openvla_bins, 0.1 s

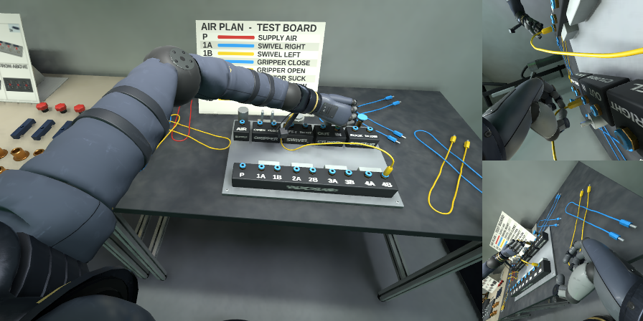R 558 99 478, -95 -14 29, 33 -39 86, 13, tips 17 27 107, 18 67 107, 6 43 75, -10 40 66, -21 39 59. L 309 -138 700, 63 -21 74, -72 -52 46, 0, tips 17 -37 107, 19 -52 109, 7 -43 74, -10 -40 66, -22 -39 60. Base. Head 26 49. Camera 528, 0 -66 -75

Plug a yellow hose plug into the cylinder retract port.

128 128 128 128 128 128 34 128 128 128 128 128 128 128 128 128 128 128 128 128 128 128 128 128 128 128 128 128 0 129 125 126 129 134 125 128 128 127 128 128 128 129 128 127 128 128 128 128 128
